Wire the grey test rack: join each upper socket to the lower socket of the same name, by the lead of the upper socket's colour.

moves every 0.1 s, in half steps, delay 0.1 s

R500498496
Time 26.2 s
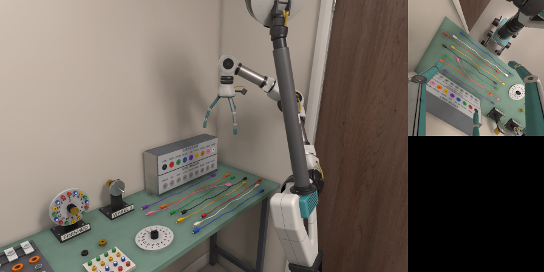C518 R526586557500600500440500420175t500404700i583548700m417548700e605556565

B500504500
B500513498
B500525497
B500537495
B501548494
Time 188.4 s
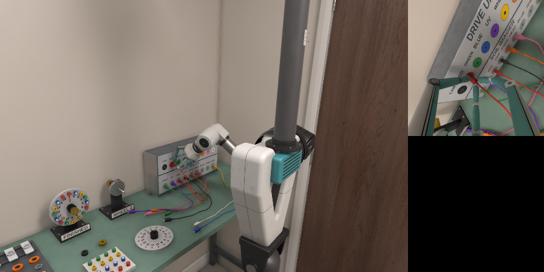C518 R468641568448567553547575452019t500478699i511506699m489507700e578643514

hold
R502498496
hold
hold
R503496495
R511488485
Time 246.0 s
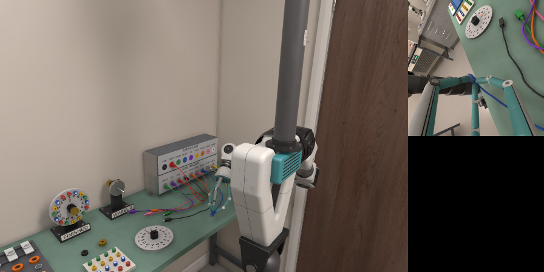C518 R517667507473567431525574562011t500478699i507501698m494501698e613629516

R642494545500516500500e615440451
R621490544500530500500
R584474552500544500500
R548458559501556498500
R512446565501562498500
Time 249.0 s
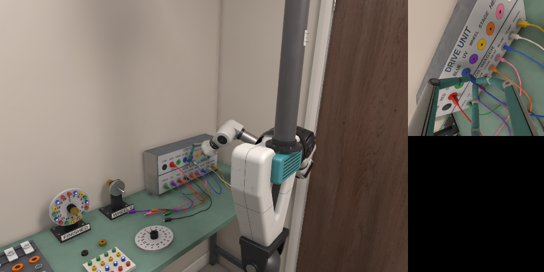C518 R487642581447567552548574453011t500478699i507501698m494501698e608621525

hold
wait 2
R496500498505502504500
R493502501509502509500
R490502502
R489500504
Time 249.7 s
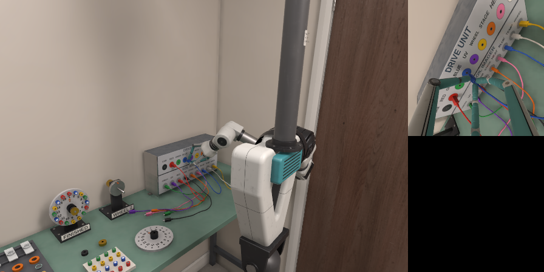C518 R486642582446564554546577455011t500478699i507501698m494501698e608622524

R489496506
R490496507
R488496508
R487496509
R483496512i495499499m504499499
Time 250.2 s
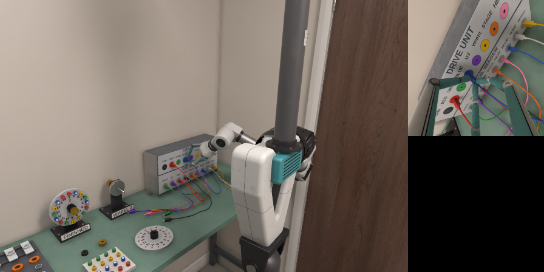C518 R484642583445563555545578456012t500478699i507503699m494503699e607624524

R482496516i491497498m507498498
R482494516i487493497m511494496
R484494515i485490496m516490494
R484494515i485486494m517486493
R484492517i484481492m516482492
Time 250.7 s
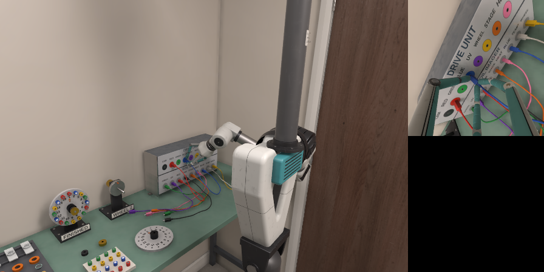C518 R482643585445564554545577455017t500478699i507509700m493508700e604624525

R484492517i485478490m516479490
hold
hold
hold
Ri493493498m508495499
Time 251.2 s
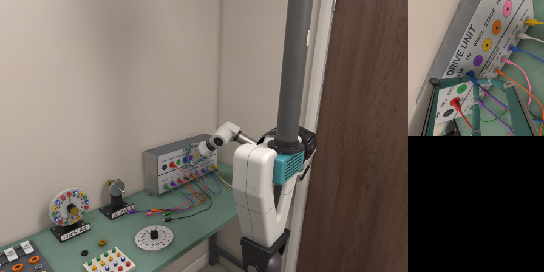C518 R482642585446564554546577455013t500478699i509503699m493502698e603624525

Ri487494497m511496499
Ri483495497m514496499
Ri483492496
Ri481490494m515490496
R492504507i479488491m517486493
R497506501
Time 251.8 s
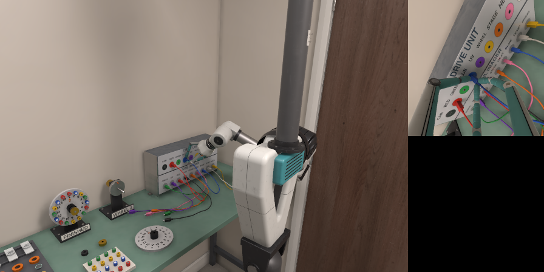C518 R482641585445564554545577455016t500478699i510507701m493506700e603624525

R502504496
R505502494
R505500494
hold
Ri495502499m505502498
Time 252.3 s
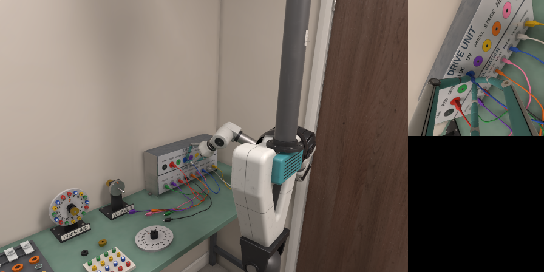C518 R483642584445563555545578456012t500478699i508500699m493499700e605624525

Ri491505497m509505495
Ri486507495m511509495
Ri482506493m514509494
Ri478504492m519507493
Ri490507495m508509495
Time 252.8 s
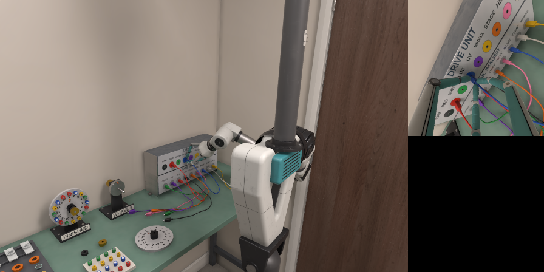C518 R483642585445562555544578456014t500478699i507505699m492505698e606624524

Ri495507496m504508496
Ri499506497m501507497
Ri503503499m497501500
Ri507497501m495496502
Ri506495503m497495503
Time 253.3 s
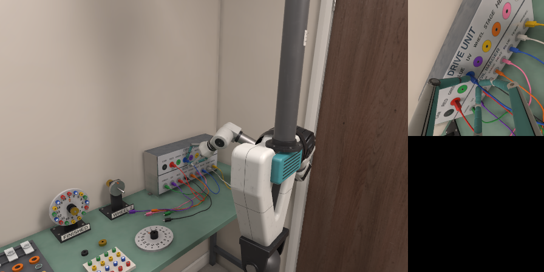C518 R483642584445563555545578456021t500478699i508511696m491512696e606624524

Ri502496503
Rm501498502
Rm500499501
Ri499500500
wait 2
R499496497e508486506
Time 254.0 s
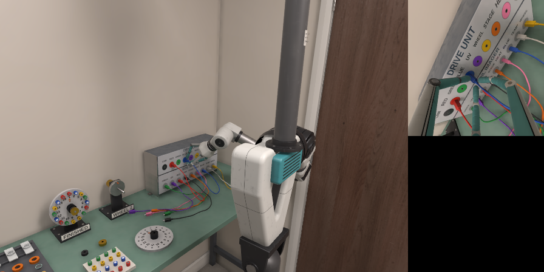C518 R483642584445563555545578456019t500478699i512506699m489506699e606624524

Re519456520
Re529428533
Re534408540
Re530404540
Re525404536
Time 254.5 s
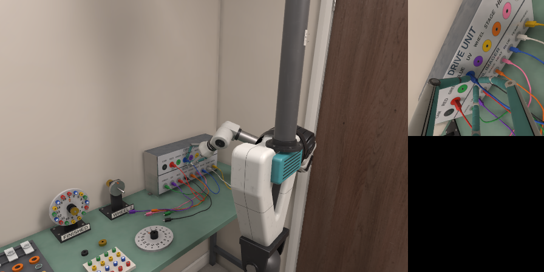C518 R483642584445563555545578456019t500478699i512506699m489506699e609615529

Re519410531
Re514416526
Re514424522
Re510434518
Re506438516
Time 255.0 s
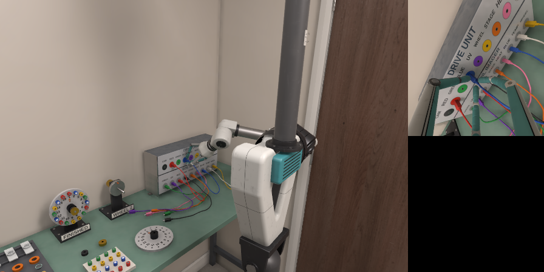C518 R483642584445563555544578456019t500478699i512506699m489506699e612598535

Re505442513
Re504450511
Re502452510
Re500454509
Re501458507
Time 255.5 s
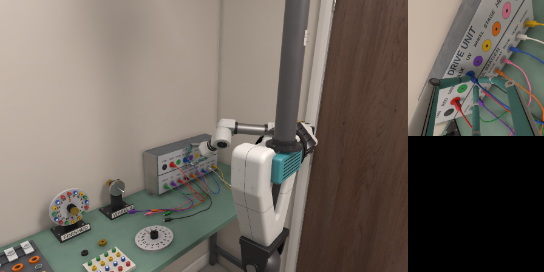C518 R483642584445563555544578456019t500478699i512506699m489506699e612588538

Re499462506
Re502464505
Re500468504
Re500468504
hold
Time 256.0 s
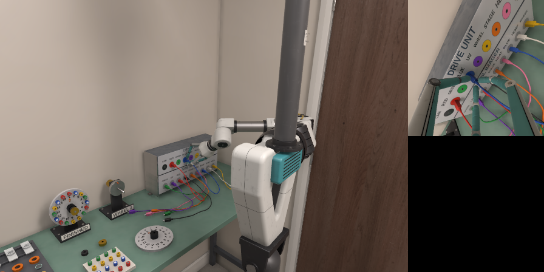C518 R483642584445563555545578456019t500478699i512506699m489506699e611580540

hold
hold
hold
hold
R514488489
R530480478
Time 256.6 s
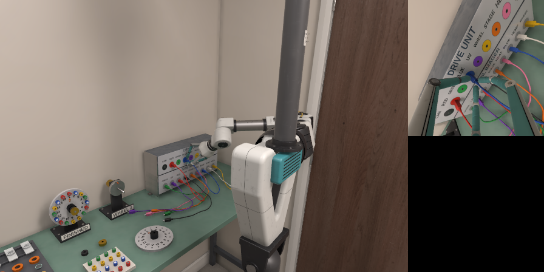C518 R483642584445563555545578456019t500478699i512506699m489506699e611577540

R557472471500504500500
R585472469500510500500
R615480476500522500500
R637492484498534499500
R651506497498544499500
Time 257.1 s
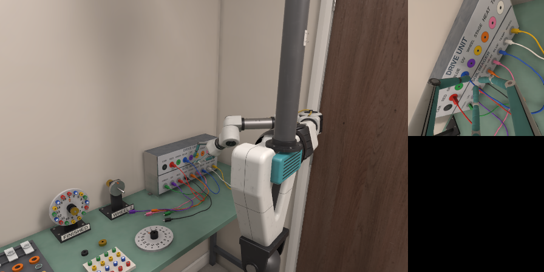C518 R498638580449563559541578453019t500478699i512506699m489506699e624572533

R656518506498552499500
R656530515497556497500
R656536521497558497500
R655540527497558497500e543486465
R653544531498558499500e537492468
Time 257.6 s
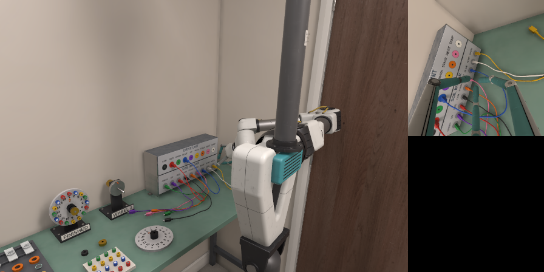C518 R527643583470564570525577441019t500478699i512506699m489506699e634568526

R651548534498558499500
R651550536498558499500
R651554536496558498500
R649558535496556498500
R644562535498552499500
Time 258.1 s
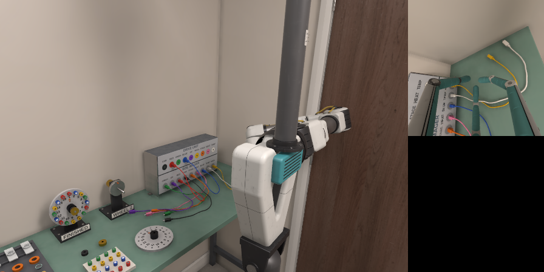C518 R563654592502566575497575434019t500478699i512506699m489506699e640566520

R638564535498544499500
R619562528500532500500
R594558521500520500500
R563550511
R539540507
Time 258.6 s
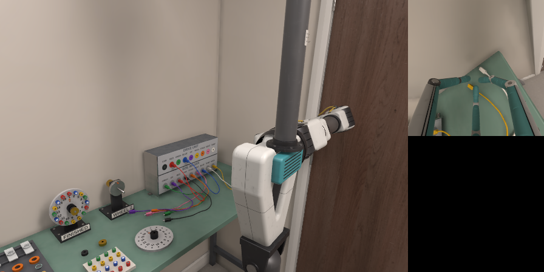C518 R589667598521567572481574436019t500478699i512506699m489506699e641565519

R519524502
hold
R502502496
hold
hold
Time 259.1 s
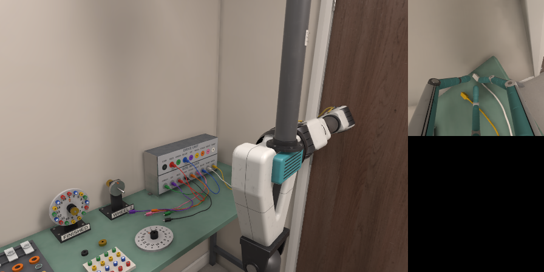C518 R592672599521567571480574436019t500478699i512506699m489506699e641566519

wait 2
R501510507
R502522514500502500500
R505532518
R504532515
R503526512
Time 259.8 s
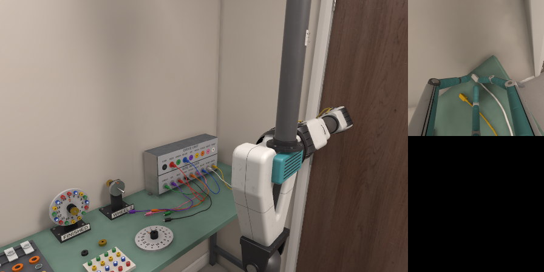C518 R593675601522567571480574436019t500478699i512506699m489506699e638568522

R504516511
R503508508
hold
Ri500501501m500501501
Ri500503501m500502501
